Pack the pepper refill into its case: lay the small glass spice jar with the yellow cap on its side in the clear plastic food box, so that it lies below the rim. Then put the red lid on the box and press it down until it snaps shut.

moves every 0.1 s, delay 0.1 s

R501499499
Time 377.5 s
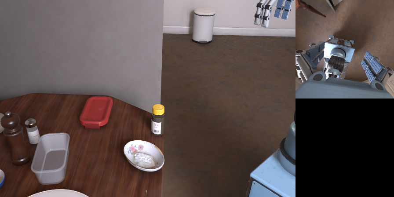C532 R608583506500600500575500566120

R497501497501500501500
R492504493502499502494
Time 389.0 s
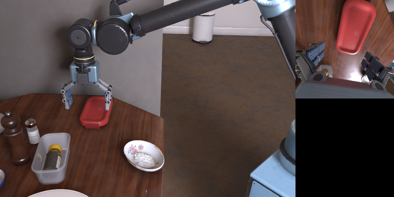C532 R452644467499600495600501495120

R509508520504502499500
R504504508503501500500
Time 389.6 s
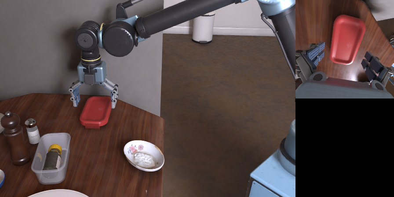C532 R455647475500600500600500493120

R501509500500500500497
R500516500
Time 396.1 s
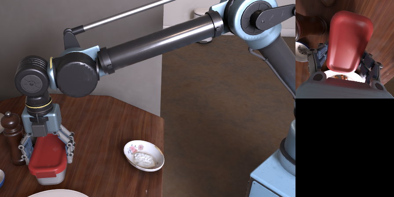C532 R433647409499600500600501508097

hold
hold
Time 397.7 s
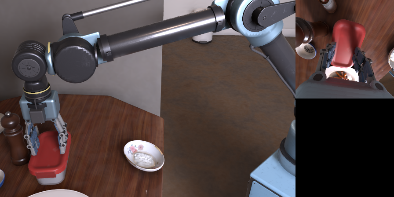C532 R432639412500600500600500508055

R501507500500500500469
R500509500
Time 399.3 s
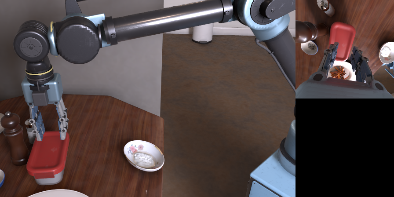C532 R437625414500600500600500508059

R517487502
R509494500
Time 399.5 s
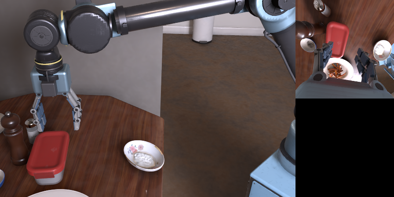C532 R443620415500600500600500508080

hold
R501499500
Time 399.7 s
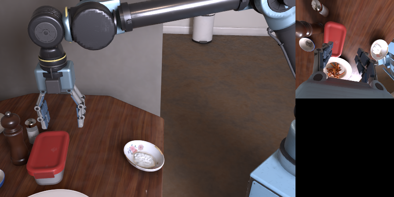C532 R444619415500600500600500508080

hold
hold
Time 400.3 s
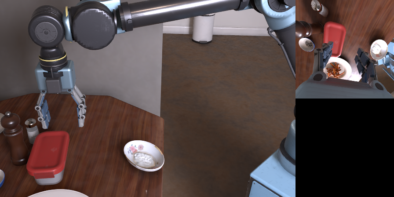C532 R445619415500600500600500508080

R501499499
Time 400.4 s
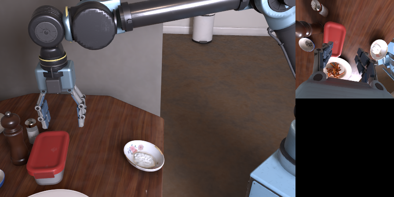C532 R445619415500600500600500508080

done
